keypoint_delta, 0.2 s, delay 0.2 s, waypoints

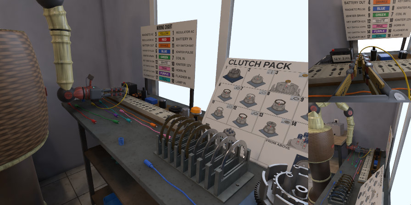R -191 259 1009, 81 11 57, 58 0 -82, 11. Camera 330, -1 31 95, 100 3 0

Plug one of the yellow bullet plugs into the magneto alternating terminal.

R499514497506501490493501508
